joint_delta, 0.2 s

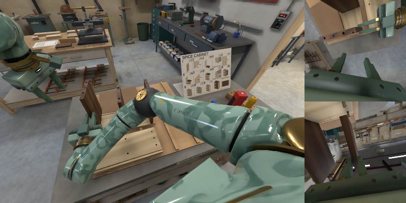R joints 79 -11 -121 81 60 -145 0, 520 34 1047, 96 -28 -2, 28 96 0, 15. L joints 97 22 -77 79 122 -119 -36, 559 101 1183, 19 -4 -98, -72 67 -17, 55. Torso joints 413. Base. Head -30 45. Camera 113 -41 1452, 61 -35 -71, -50 -87 0

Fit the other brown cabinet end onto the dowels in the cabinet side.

R500500500500499497502485 L491451520439517462356500 B500500500 E501500
